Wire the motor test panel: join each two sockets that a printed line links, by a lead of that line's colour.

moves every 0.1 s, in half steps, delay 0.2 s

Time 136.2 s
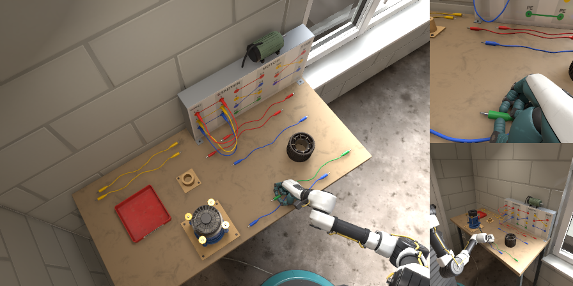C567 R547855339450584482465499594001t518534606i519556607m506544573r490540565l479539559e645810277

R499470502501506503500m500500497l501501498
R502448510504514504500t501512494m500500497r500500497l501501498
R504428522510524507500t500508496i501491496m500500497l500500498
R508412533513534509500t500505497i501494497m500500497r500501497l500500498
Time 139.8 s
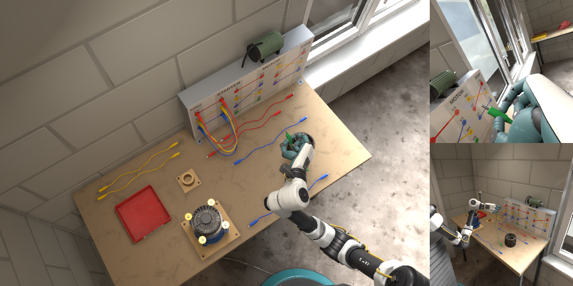C567 R549770369462545581585481550001t520535606i519556608m506545563r490543556l478542551e591812287

B498464531
B499472525
B500484514
Rt500505498i501494497 B500493506
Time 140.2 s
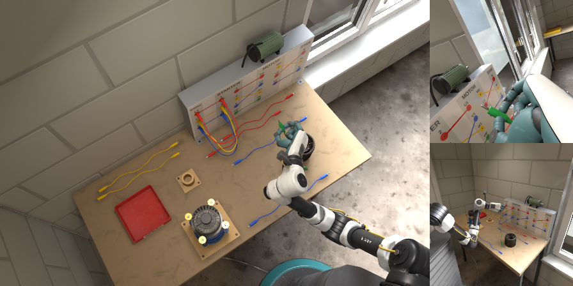C567 R544771380455545577579481558001t520535606i519556608m506545563r490543556l478542551e592812301

B498492508
B496482517
B494471526
B493464531
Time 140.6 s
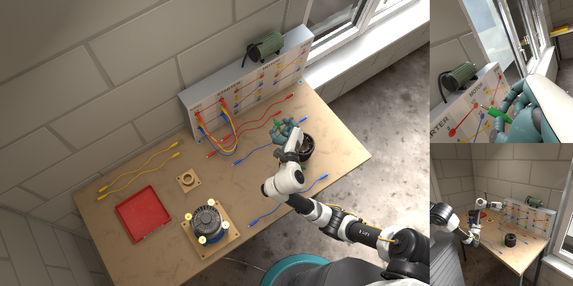C567 R540770380452545576577481560001t519534606i519555608m506545563r490543556l478542551e591813304

B493463532
B494466530
B495473524
B497483515
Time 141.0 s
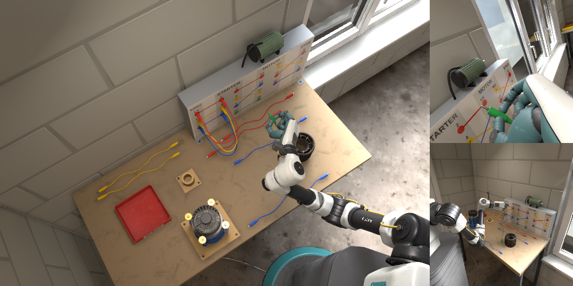C567 R537770388446545571572481567001t519534606i519555608m506545563r490543556l478542551e594812316

B499493507
B498494507
B495486514
B491475523
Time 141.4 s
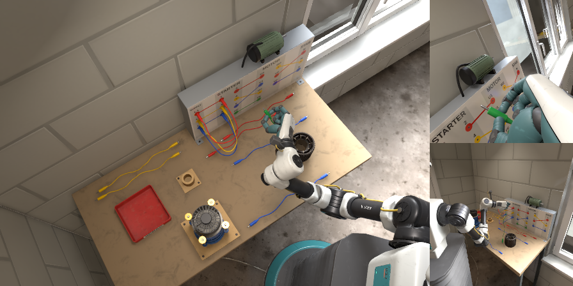C567 R533770391442545568569481570001t519534606i519555608m506545563r490543556l478542551e593813320

B489468530
B488465532
B489467530
B491472526
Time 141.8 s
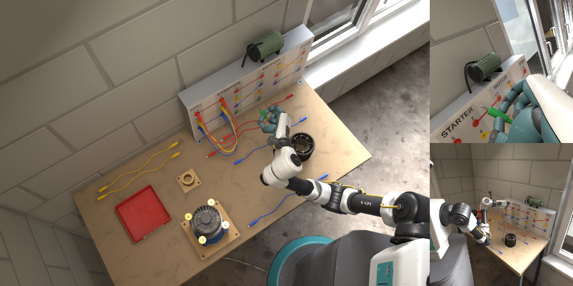C567 R530770392438545565564481574001t519534606i519555608m506545563r490543556l478542551e596812329

B494480519
B497490510
hold
hold
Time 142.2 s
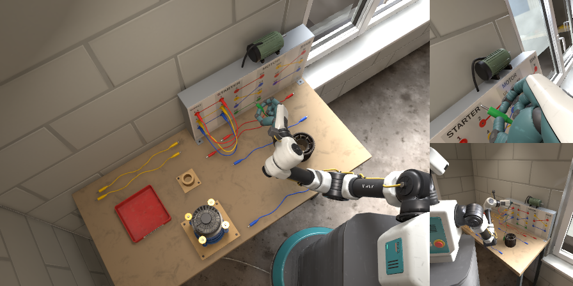C567 R527770398433545560558481579001t519534606i519555608m506545563r490543556l478542551e596812336

hold
hold
hold
hold
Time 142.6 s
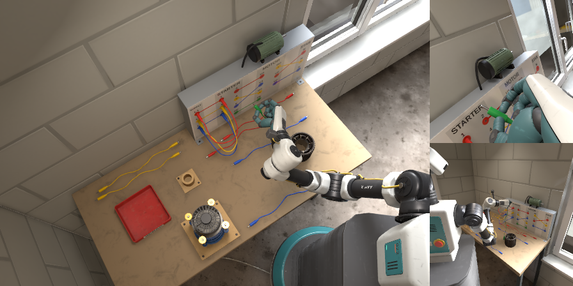C567 R525770396433545559558481579001t519534606i519555608m506545563r490543556l478542551e596812337

hold
hold
R500496496t499505498
hold
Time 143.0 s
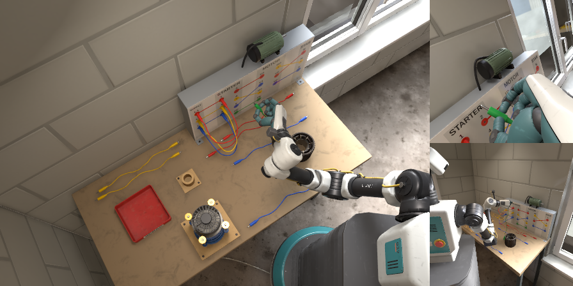C567 R526770397433545559558481579001t519534606i519555608m506545563r490543556l478542551e596812338

R502498496498498499500
R501498489495496502500
R498500477487490504500
R493500461479482507500
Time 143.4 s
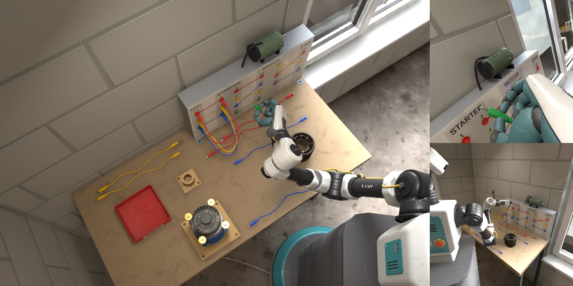C567 R526770397433545559557481580001t518534606i519555608m506545563r490543556l478542551e596812338

R482502451471472508500
R464502446469464509500
R446500446468460511500
R429496446470456512500t501506498i501494496
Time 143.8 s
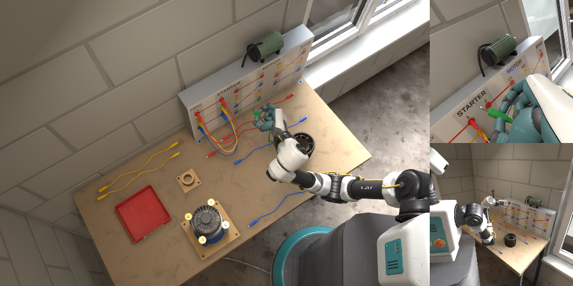C567 R523771390425549544548495588001t518534606i519555608m506545563r490543556l478542551e594813334

R417494447470454512500t501507497i501493495
R414490448471452512500t501508496i502492495
R425486449470452510500t501510496i502491495
R443480449468452506500t501511495i502490494
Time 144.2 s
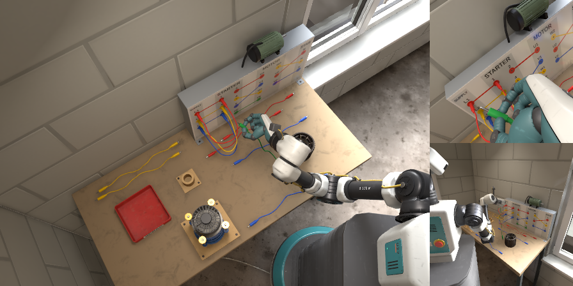C567 R509772378413549508519518596001t518534606i519555608m506545563r490543556l478542551e589810334

R463470450467454504500i501488493
R480462450467454499500t501511494i500488492
R494464454468458497500
R505478467471466492500t502511494
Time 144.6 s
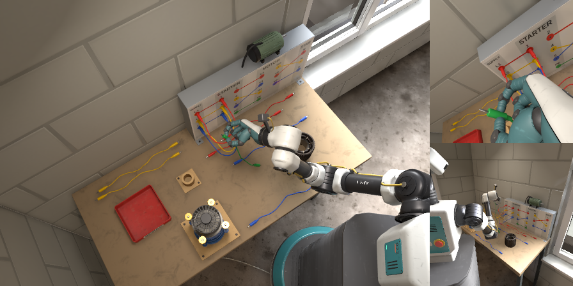C567 R496768366415542469486540591000t518535607i522555608m506545563r490543556l478542551e586804343

R517502484474480489500
R531530509481498484500
R542558532486512479500t502510495i502490493
R550578548489524477500t501507497i501493496
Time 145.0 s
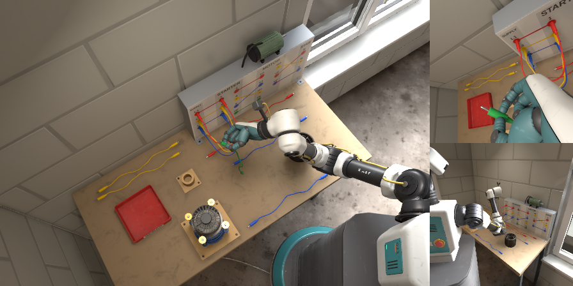C567 R497764359427536442469558575000t518535606i519555608m506545563r490543556l478542551e589797359

R554588556495530475500t501505498i501495497
R554590558496532473500
R552590557496532473500
R552590557496532476500
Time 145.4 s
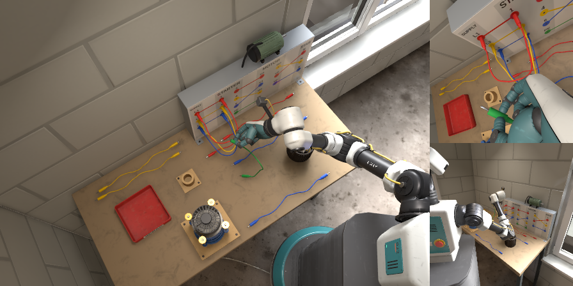C567 R506780368425543449489567573000t518535606i519555608m506545563r490543556l478542551e605797369

R552588562497534479500
R552584566498534481500
R551580573500534482500
R549576576501534485500
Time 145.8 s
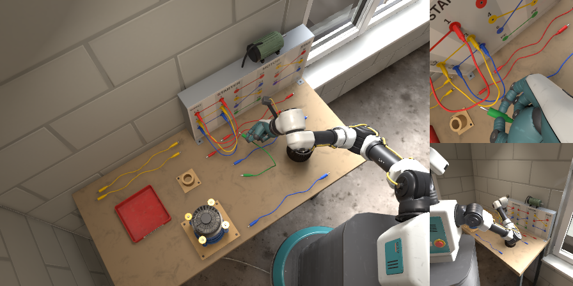C567 R517799381424554466517569570000t519535606i519556608m506545563r490543556l478542551e620794376

R549574581502536487500
R549572581504536488500
R547570580505534489500
R548572582504536491500
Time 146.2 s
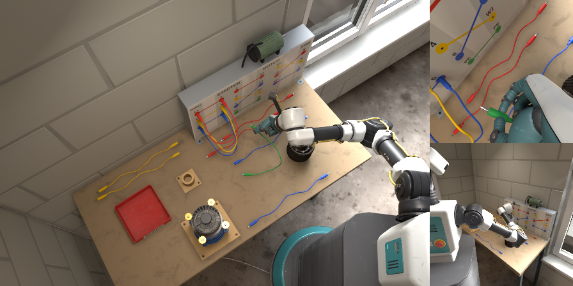C567 R527816398424563484541566563000t519535606i519556608m506545563r490543556l478542551e631790380

R547570580503534490500i501493496
R545568581503534490500t501506497i501492495
R534562575504530491500t501508497i501491495
R519554570504526493500t501509496i501490494
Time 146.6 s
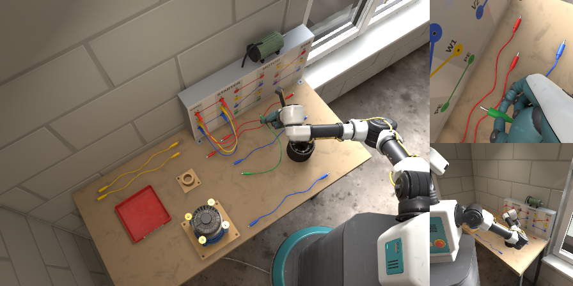C567 R537832416427568504560561552000t519535606i519556608m506545563r490543556l478542551e634791379

R502538559502518496500t501510495i502490493
R489524548503512499500t501512495i502489493
R482514536502506501500i502489493
R485506521i500488492
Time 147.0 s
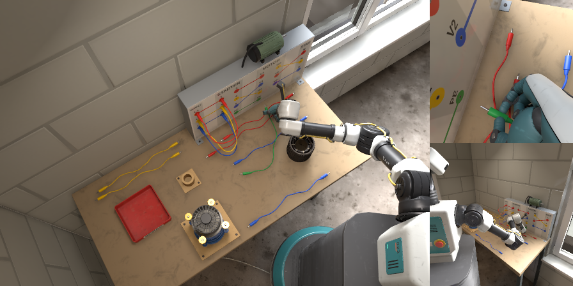C567 R542844432432571518571557541000t519535606i519555608m506545563r490543556l478542551e627796374

R490502511t502509496i498490494
R496498504t502505498i499494496r500500499
hold
Rt501505498
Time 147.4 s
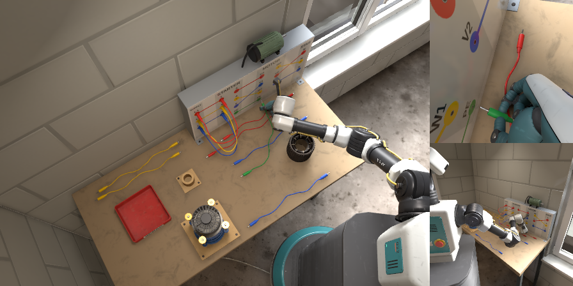C567 R539846438433571520572557539000t518535607i519555608m506545563r490543556l478542551e620798372

hold
hold
R500498496502496501500
R500498496504492502500
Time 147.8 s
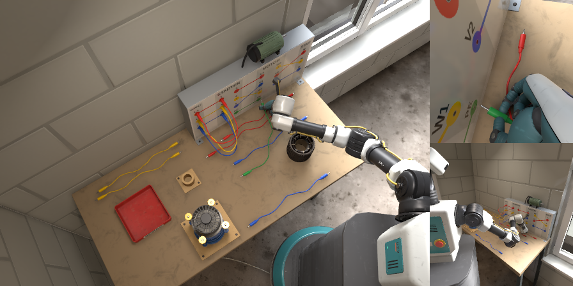C567 R538846438432571520572557539001t519535607i519556608m506545563r490543556l478542551e619798372

R498498499505490503500
R496498503505490503500
R496498504504492502500
R495496506
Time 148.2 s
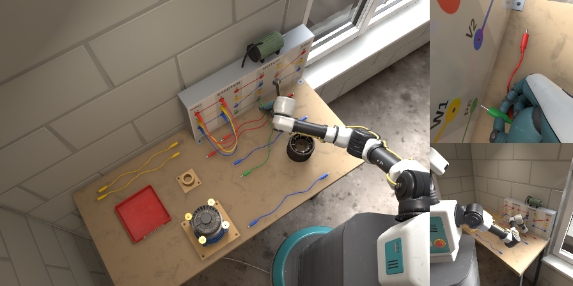C567 R538847438431570519569557544001t519535607i519556608m506545563r490543556l478542551e621798372

R494496508
R494496508
R497494505
R501492503
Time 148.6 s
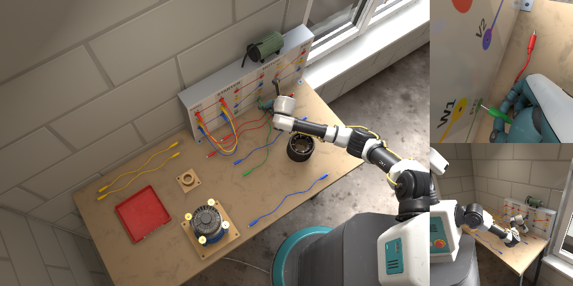C567 R537847439430569517567557547001t519535607i519556608m506545563r490543556l478542551e620798372

R504490502t500506497
R504488502t501508496i502492495
R504488502t501509496i502491495
R504488502t501510495i502490494
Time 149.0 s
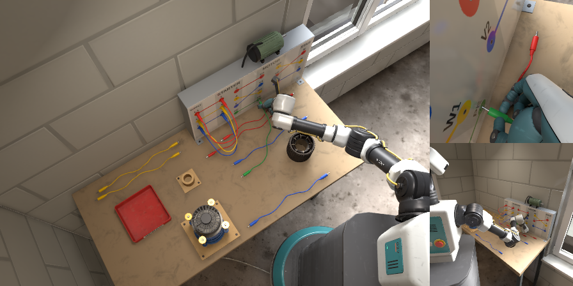C567 R537846440430569517567557547001t519535607i519556608m506545563r490543556l478542551e619798372

Rt501511494i502489492
Ri502488492
hold
hold
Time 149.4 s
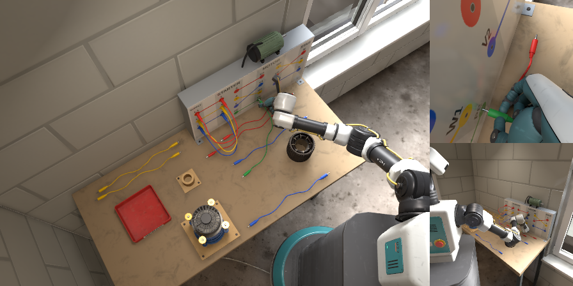C567 R537845441430569517567557547000t518535607i519556608m506545563r490543556l478542551e620797373

hold
hold
R497492501498506499500t502514492i502484489r500500501
R495492502495510497500t503522485i503478481m500500501l500500501
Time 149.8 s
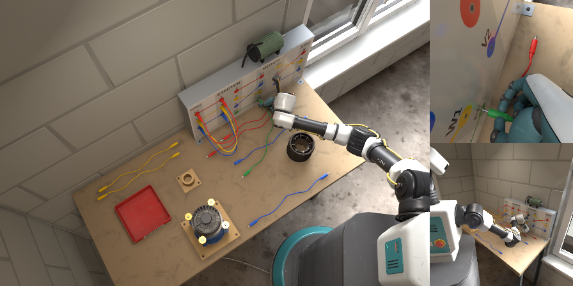C567 R537845441430569517568557547000t519535606i521556609m506545563r490543556l478542551e620797373

R493494505496510498500t504527481i505474477
R492496512
R493496514t505527480i507474477m500500499r500500499l500500499
R493494514
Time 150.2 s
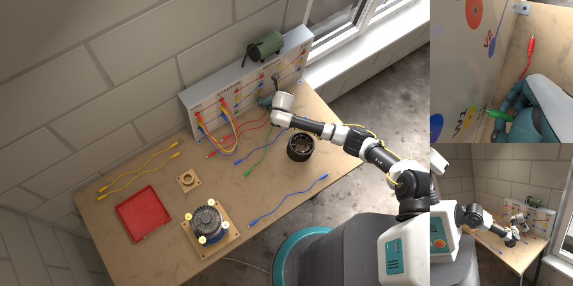C567 R537845442431570519570557542000t518536606i519556608m506545563r490543557l478542552e617797373

R492494516
R491494513
Rt505527480
hold
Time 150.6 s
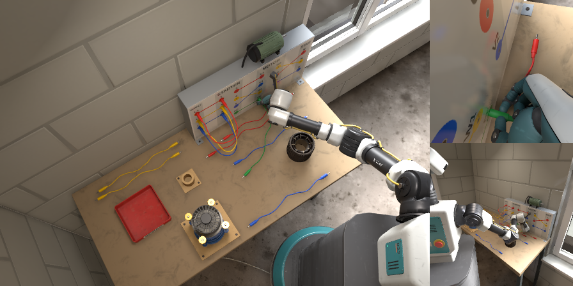C567 R535845443432570519571558541000t517536606i518556609m506545563r490543556l478542551e613796372

R496496507
R501498503
R502498501
hold
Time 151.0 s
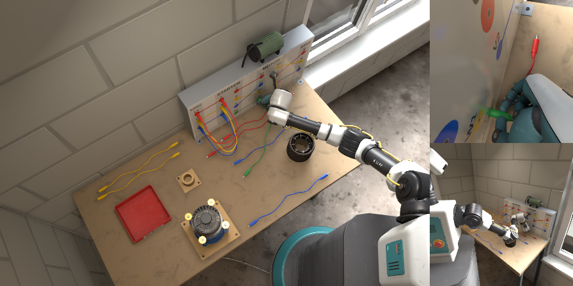C567 R535844443431570519571558541000t517537606i518557609m506545563r490543556l478542551e613796372

hold
R500498500t503521486i505478484
Rt501508496i502492496
R501498498t500499500i500501500
R502498496t500497500i499503500
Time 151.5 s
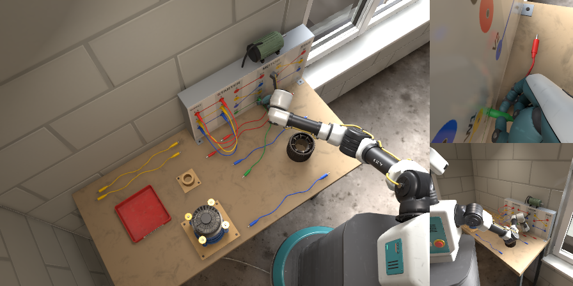C567 R535844443431570519570558542000t517536606i518556609m506545563r490543556l478542551e614796372

Rt500495501i499505500
Rt501490502i499510499m500499505r500500503l501498504
Ri499507499m500499506r500499503l500499503
Rt500498499m500500506r500498507l501498506
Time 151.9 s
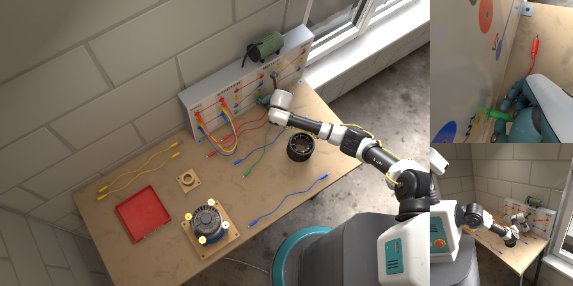C567 R536845444431570520571557542006t517532607i518561609m506545563r490543556l478542551e614796372

Ri500499500m500500506r500499504l500500503
Ri500499500m500500505l500500503
R504496497r500500502l500500502
R507492495m500500502
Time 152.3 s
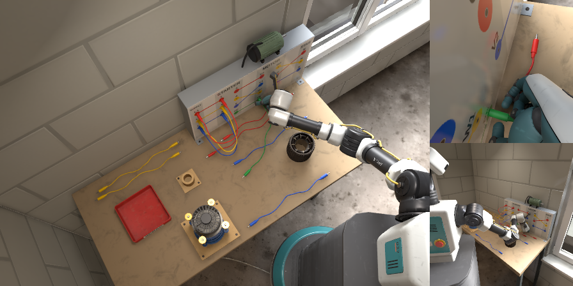C567 R536845443431570519571557542012t517528607i517566608m506544571r490541562l478540557e614797372

R513488491r500500502
R522480482r500500502l501500501
R533474474
R539466463500498496500
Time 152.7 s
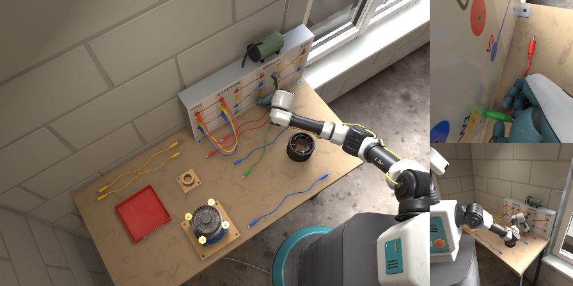C567 R537844442432570519571557541012t517528606i517566608m507544574r490541564l478540558e617796373

R541462454500494491500
R535458439503488486500
R523460428505482482500
R504464421505472482500
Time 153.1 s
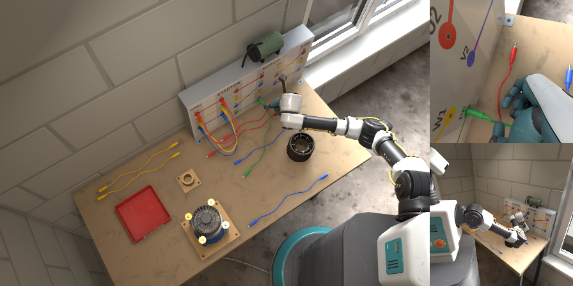C567 R545837435434573518572554544012t517528606i517566608m507544574r490541565l479540559e630791378

R488468422505462487500
R473472424505452494500
R463478426505446498500
R462484429505444503500
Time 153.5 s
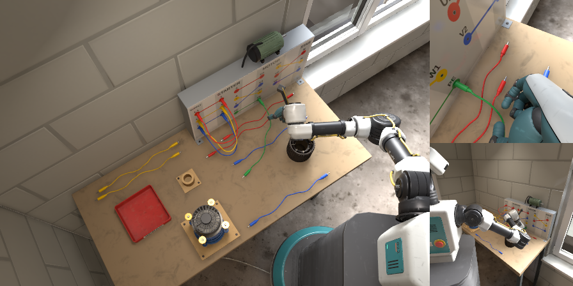C567 R546831419439579508566545560012t517528606i517566608m507544574r490541565l479540559e636788381

R464490433507442504500
R468496439510444503500
R472500441512444504500
R473502442513444505500
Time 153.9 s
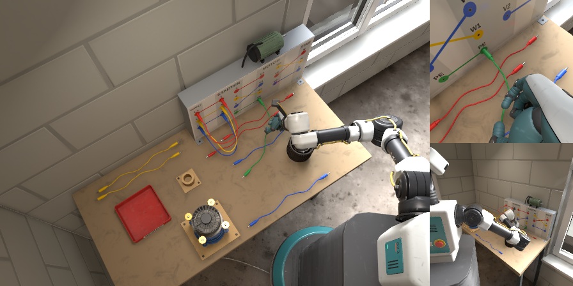C567 R539829404439578487536542583012t517528606i517566608m507544574r490541565l479540559e639789380

R474504444513444505500
R474508444515444505500
R474510444517444506500
R474516444521446508500
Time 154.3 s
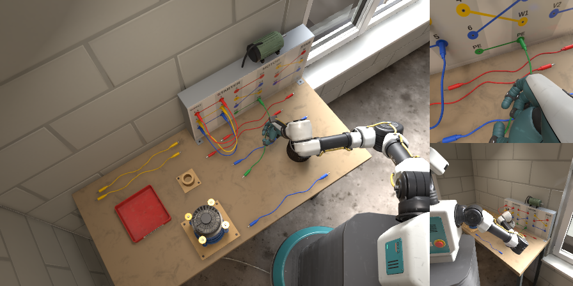C567 R534830392446579471499534594012t517528606i517566608m507544574r490541565l479540559e641793376

R474522444522448509500
R476526445523448512500
R475528447523450512500
R477534453520456510500
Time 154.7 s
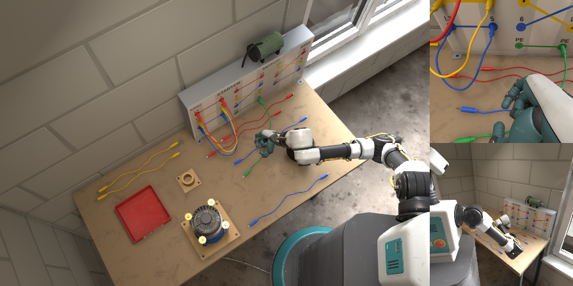C567 R529834381454581464462519591012t517528606i517566608m507544574r490541565l479540559e641801368

R479538458516466508500
R480540468513476505500
R483540476512486504500
R488530485
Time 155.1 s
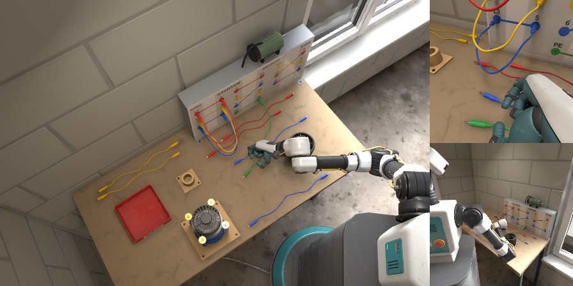C567 R525842372459583462437505578012t517528606i517566608m507544574r490541565l479540559e640809358

R494520490504498502500
R497508496
hold
hold
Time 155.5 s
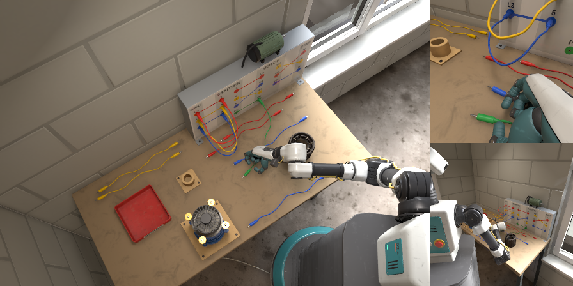C567 R523848369460584464433500575012t517528606i517566608m507544574r490541565l479540559e637814350

R499496497
hold
hold
hold
R498498499
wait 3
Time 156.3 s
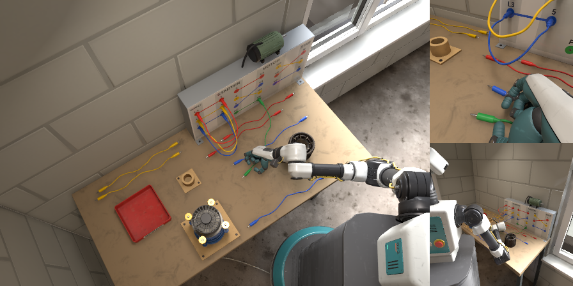C567 R522848369459584464434500575012t517528606i517566608m507544574r490541565l479540559e637814350

R494500495
R489504490
R485512486
R482520482
R482524482
